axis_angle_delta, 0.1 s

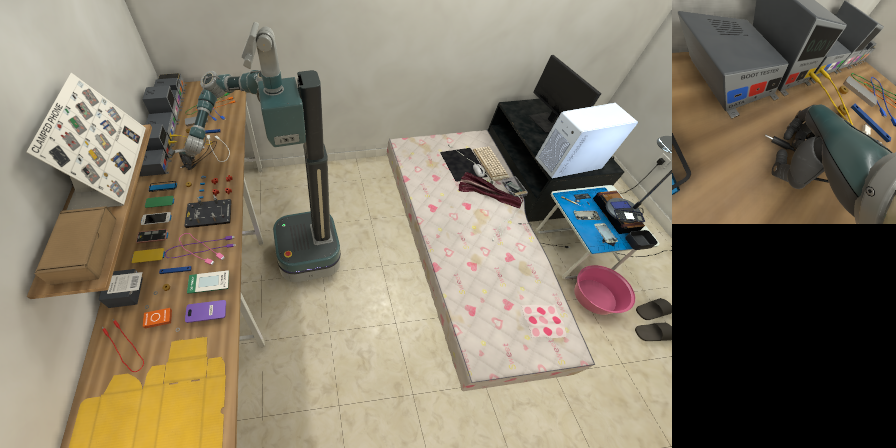R 554 -165 -5, 20 10 -97, 44 -90 0, 8, tips 18 30 106, 18 63 108, 7 43 74, -10 40 66, -21 39 60. Base. Camera 63 1322 1305, -11 -59 -80, -98 20 -1

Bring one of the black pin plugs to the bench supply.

position: -0.1 -0.1 -0.3; rotation: -0.52 0.86 0.01 0.2; gripper: 0.5; thumb: 0.0 0.3 0.0; index: 0.0 -0.3 0.0; middle: 0.0 0.0 0.0; ring: 0.0 0.0 0.0; little: 0.1 0.0 0.0
base: 0.0 0.0 0.0
